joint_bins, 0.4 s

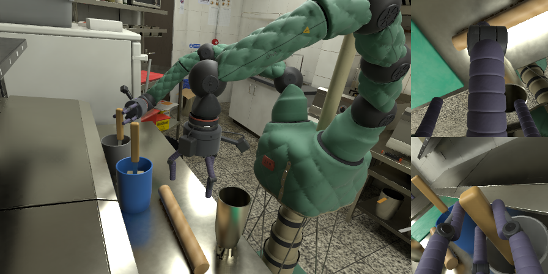R joints 39 50 23 54 80 79 40, 680 -355 216, 64 77 1, 77 -64 0, 34. L joints -5 36 9 82 -24 56 20, 600 153 232, 0 0 -100, 0 -100 0, 102. Torso joints 328. Camera 843 596 579, -45 -79 -41, -89 45 10

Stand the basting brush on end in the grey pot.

130 139 126 121 127 129 126 0 128 128 128 128 128 128 128 255 128
